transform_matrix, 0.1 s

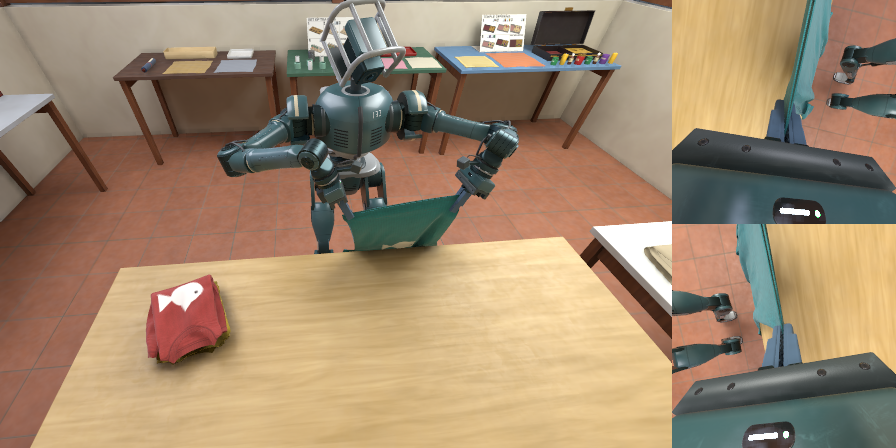R 493 -91 248, 12 44 -89, 99 0 14, 3. L 498 220 246, 11 -42 -90, -99 0 -12, 3. Base. Camera 1137 -212 842, -71 9 -70, 12 99 1
right matrix: -0.064 0.991 0.121 0.493 0.898 0.004 0.441 -0.091 0.436 0.137 -0.889 0.248; gripper: 0.003
left matrix: -0.045 -0.993 0.106 0.498 -0.908 -0.003 -0.419 0.220 0.416 -0.115 -0.902 0.246; gripper: 0.003
base: 0.000 0.000 0.000

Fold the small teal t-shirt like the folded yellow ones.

right matrix: -0.059 0.992 0.109 0.514 0.901 0.006 0.433 -0.091 0.429 0.124 -0.895 0.237
left matrix: -0.040 -0.995 0.095 0.521 -0.910 -0.003 -0.415 0.221 0.413 -0.103 -0.905 0.236; gripper: 0.000
